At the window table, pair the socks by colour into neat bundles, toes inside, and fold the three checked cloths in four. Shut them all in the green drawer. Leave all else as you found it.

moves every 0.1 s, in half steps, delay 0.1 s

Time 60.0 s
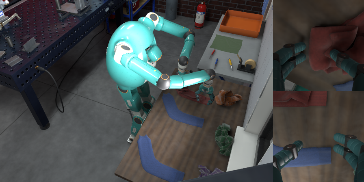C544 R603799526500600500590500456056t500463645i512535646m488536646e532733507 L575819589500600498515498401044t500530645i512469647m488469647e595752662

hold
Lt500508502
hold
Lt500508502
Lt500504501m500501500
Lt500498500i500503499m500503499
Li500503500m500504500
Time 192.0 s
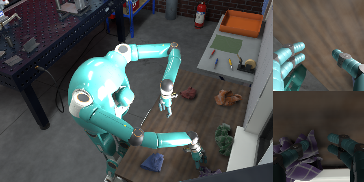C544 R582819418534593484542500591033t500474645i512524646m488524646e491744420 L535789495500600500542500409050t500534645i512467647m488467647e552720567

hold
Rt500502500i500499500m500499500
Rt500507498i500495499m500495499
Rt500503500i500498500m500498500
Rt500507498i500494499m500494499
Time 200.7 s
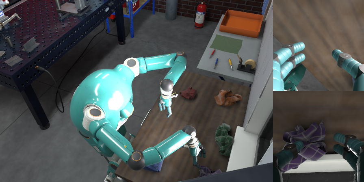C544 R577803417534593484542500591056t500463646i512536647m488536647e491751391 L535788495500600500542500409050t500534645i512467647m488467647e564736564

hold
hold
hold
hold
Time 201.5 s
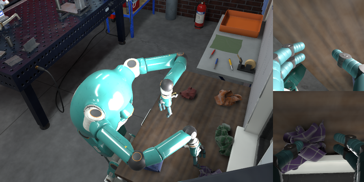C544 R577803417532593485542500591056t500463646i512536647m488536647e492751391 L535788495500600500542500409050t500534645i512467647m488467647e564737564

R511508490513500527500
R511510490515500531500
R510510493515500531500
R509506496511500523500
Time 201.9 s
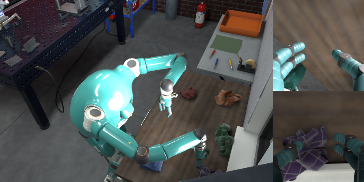C544 R579805415513599494542500591056t500463646i512536647m488536647e499750399 L535789495500600500542500409050t500534645i512467647m488467647e564737564

R506506495508500516500
hold
R500502500501500502500
R500500500
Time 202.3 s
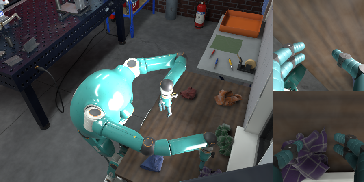C544 R580806414500600500542500591056t500463646i512536647m488536647e506749409 L536789495500600500542500409050t500534645i512467647m488467647e564737564

hold
Rt500504500i500496500m500496500
R503506501i500497500m500497500
R504514500t500512498i500491499m500491499
R507522501t500503500i500498500m500498500
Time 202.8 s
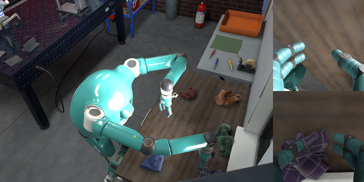C544 R580807414500600500542500591051t500465646i512534647m488534647e506749409 L535789495500600500542500409050t500534645i512467647m488467647e564737564

R510528502t500511498i500491499m500491499
R510530502t500497501i500501500m500501500
R509528500m500502500
R507526501t500494501
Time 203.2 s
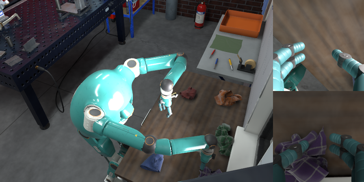C544 R582812415500600501542500591036t500474644i512527646m488527646e507752413 L536789495500600500542500409050t500534645i512467647m488467647e564737564

R504524500
R503520501
R500518500
R500518500
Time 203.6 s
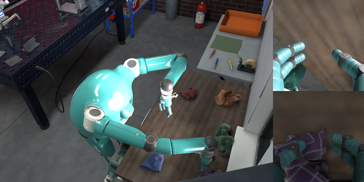C544 R583817415500600500542500591045t500468645i512530646m488531646e509754416 L535789495500600500542500409050t500534645i512467647m488467647e564737564

R500516500
R500514500
R500510500
R500506500
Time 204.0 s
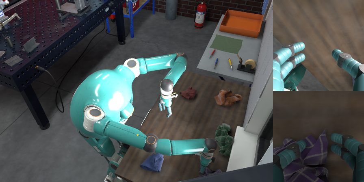C544 R583821415500600500542500591045t500468645i512530646m488531646e509756417 L535789495500600500542500409050t500534645i512467647m488467647e564737564

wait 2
Rt500499500
Rt500501500i500499500m500498500
Rt500503500i500498500
Rt500501500i500499500m500499500
Rt500504500i500497500m500497500
Rt500501500i500499500m500499500
Rt500505499i500497500m500497500
Rt500501500i500499500m500499500
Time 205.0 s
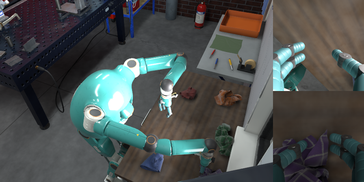C544 R583821415500600500542500591038t500472645i512527646m488528646e509756417 L535789495500600500542500409050t500534645i512467647m488467647e564737564

Rt500505499i500497499m500496499
Rt500500501i500499501m500499501
Rt500505499i500496499m500496499
Rt500513497i500490498m500490498
Rt500519494i500485496m500485496
hold
Rt500508498i500492499m500492499
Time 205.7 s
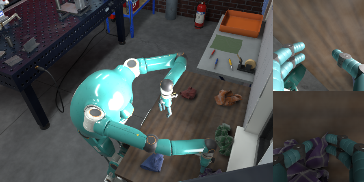C544 R583821415500600500542500591017t500484642i512518644m488518644e509756417 L535789495500600500542500409050t500534645i512467647m488467647e564737564

Rt500501501i500497500m500497500
Rt500497502i500501501m500501501
Rt500492504i500506503m500505502
Rt500489504i500509503m500509503
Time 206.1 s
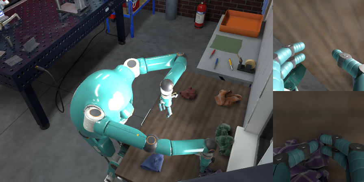C544 R583821415500600500542500591003t500491641i512511643m488511643e509756417 L535789495500600500542500409050t500534645i512467647m488467647e564737564

Rt500490504i500508503
Rt500493502m500506502
R500502500t500497501i500502501m500503501
Rt500503500i500498500m500498500
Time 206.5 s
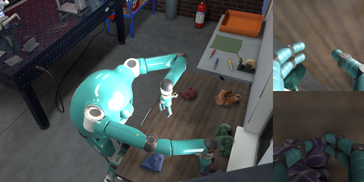C544 R583821415500600500542500591022t500480645i512519646m488519646e509756417 L535789495500600500542500409050t500534645i512467647m488467647e564737564

Rt500507499i500495499m500495499
Rt500509497i500493498m500493498
Rt500508497i500493498m500493498
Rt500506498i500494499m500494499
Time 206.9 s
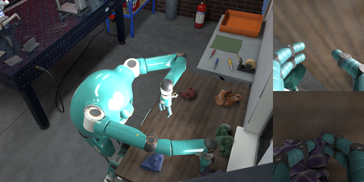C544 R583821415500600500542500591010t500487643i512514645m488514645e509756417 L535789495500600500542500409050t500534645i512467647m488467647e564737564

Rt500504499i500496499
Rt500507497i500493498m500493498
Rt500507498i500493498m500493498
Rt500509496i500492497m500492497
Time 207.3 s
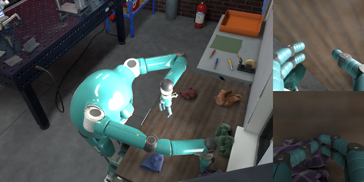C544 R583821415500600500542500591000t500493641i512509644m488509644e509756417 L535789495500600500542500409050t500534645i512467647m488467647e564737564

Rt500509496i500492497m500492497
Rt500514493i500489495m500488495
Rt500514493i500489495
R500502500t500515492i500489495m500487494
Ri500489495m500486494
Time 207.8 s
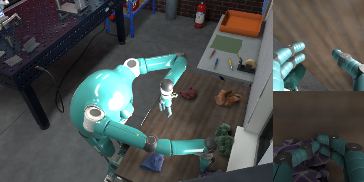C544 R583821415500600500542500591000t500495641i512506643m488508644e509756417 L535789495500600500542500409050t500534645i512467647m488467647e564737564

hold
R500500500i500488495
Rt500515492
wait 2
R498494501
R498486501
R497478504
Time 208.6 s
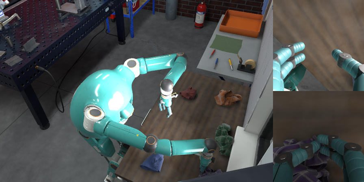C544 R583821415500600500542500591000t500495642i512505644m488508645e508756416 L536789495500600500542500409050t500534645i512467647m488467647e564737564

R496472506i500488494
R495470504
R495470504
R493466508
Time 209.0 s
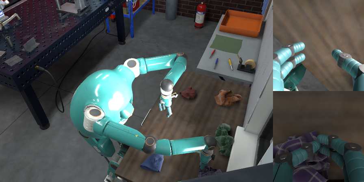C544 R582815416500600500542500591000t500495642i512505644m488508645e508754414 L535789495500600500542500409050t500534645i512467647m488467647e564737564

R490462511
R485458519e490478476
R481456520
R480456523
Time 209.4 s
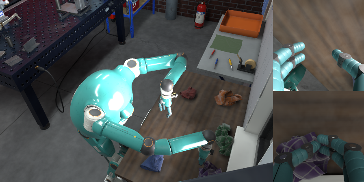C544 R580806419500600500542500591000t500495642i512505644m488508645e506750409 L535789495500600500542500409050t500534645i512467647m488467647e564737564

R481454525
R480454523
R480454523
R480454523
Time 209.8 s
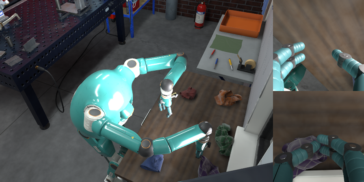C544 R575796424500600500542500591000t500495642i512505644m488508645e503746405 L535789495500600500542500409050t500534645i512467647m488467647e564737564

R481456525
R485464519
R488474512
R495488507
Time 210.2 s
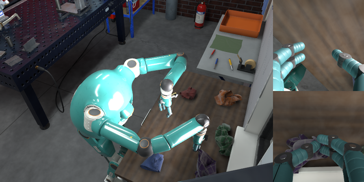C544 R571787428500600500542500591000t500495642i512505644m488508645e502742403 L535789495500600500542500409050t500534645i512467647m488467647e564737564

R499496503
hold
hold
hold
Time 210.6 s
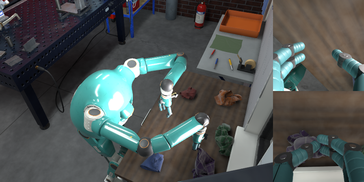C544 R571786429500600500542500591000t500495642i512505644m488508645e502742403 L536789495500600500542500409050t500534645i512467647m488467647e564737564

hold
hold
hold
hold
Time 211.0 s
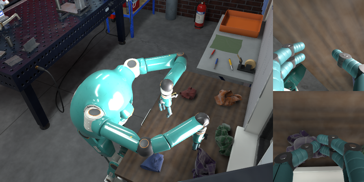C544 R571786429500600501542500591000t500495642i512505644m488508645e502742403 L535789495500600500542500409050t500534645i512467647m488467647e564737564

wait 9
R500492500 L500492500
R500472500499500498500e500490509 L500476500499500498500e496496500
R500452500e496476520 L500458500e491484500
R501440502499500498500m500485493e494462525 L500446500499500498500e486466502
R498442501497500499500e495462527 L498444501499500498500e484462503
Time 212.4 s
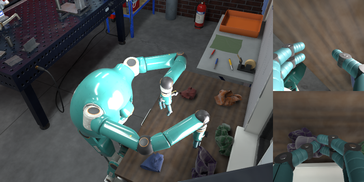C544 R571780429501600500542499591000t500495642i512505644m488508645e502739405 L536783495501600499542499409050t500534645i512467647m488467647e563735564

R498446501e493460528 L500448500e482460504
R500456500499500498500e490460529 L500458500e481462507
R500462500e488458535 L499462498e478460509
R500462500e488454544 L499462498e474460510
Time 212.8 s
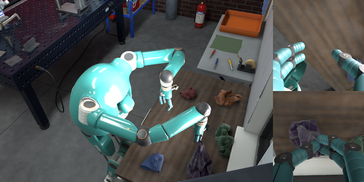C544 R571768429502600499542500591000t500495642i512505644m488508645e500730411 L536772495502600499542498409050t500534645i512467647m488467647e560726565

R500472500501500502500e489454556 L498468501e469464510
R500494500502500504500e489460570 L500486500501500502500e466474512
R501514502502500504500e496480560 L502504499502500504500e477492507
R501518502t500516491 L500510500502500504500
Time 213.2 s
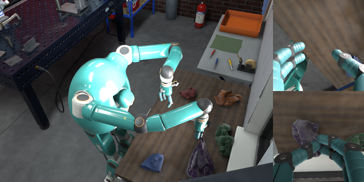C544 R571761429501600500542499591000t500495642i512505644m488508645e498720423 L535765495502600499542499409050t500534645i512467647m488467647e553718567

hold
hold
hold
hold
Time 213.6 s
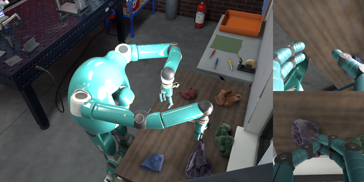C544 R571765429500600500542500591000t500495642i512505644m488508645e498720426 L536767495500600500542500409050t500534645i512467647m488467647e552719567

L501498502
hold
R500496500 L503500501498498501500t500507500i500493500m500493500
R495490504 L510504506495494504500t500515500i500485500m500485500
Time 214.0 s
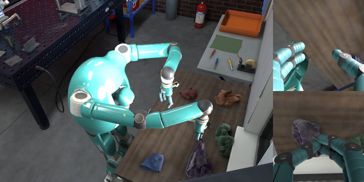C544 R571764429500600500542500591000t500495642i512505644m488508645e498720426 L536766495500600500542500409050t500534645i512467647m488467647e552719567

R490482511 L520508513490490507500
R485476519 L528514517486484509500
R482472522 L534518524484480512500t500504500
R482470522 L536520525482478513500
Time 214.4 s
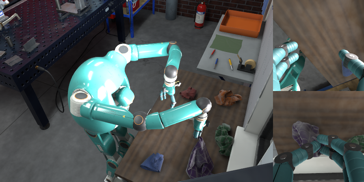C544 R569761431500600500542500591000t500495642i512505644m488508645e497721424 L539768498495600493549497413077t500547645i512453647m488454647e551721574

R483470524e497488490 L535520523482478513500
R483470524501500502500e495482489 L535520523482478513500
R482470522e494478487 L535518523482478513500
R482472522e494478487 L535520523482480513500
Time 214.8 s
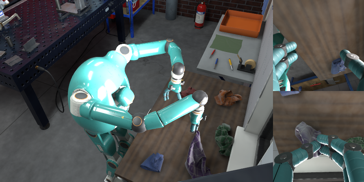C544 R565755436500600500542500591000t500495642i512505644m488508645e496719421 L547773503488597479564491423079t500549645i512452647m488453647e547726589

R482470522e494476487 L535520521483480515500
R479472526e494476487 L536524518483480515500
R475474527e491478486 L534524510483480515500
R471476532e490478485 L531530500482482518500
